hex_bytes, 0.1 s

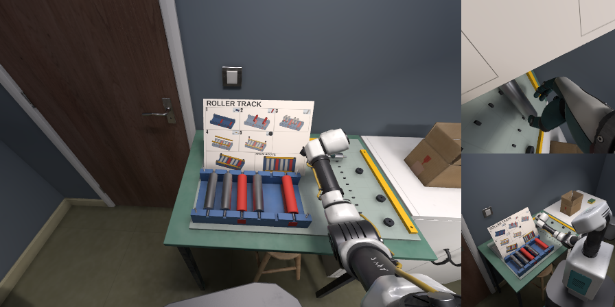R 423 577 595, 52 85 11, -1 -12 99, 41, tips 15 19 125, 24 74 125, 6 75 125, -10 40 66, -21 39 59. Base. Camera 653, 0 71 71, 100 0 0

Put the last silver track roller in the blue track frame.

83480E83F84B7FB7FC92E800800800800800800800800800800800800800800800800800800
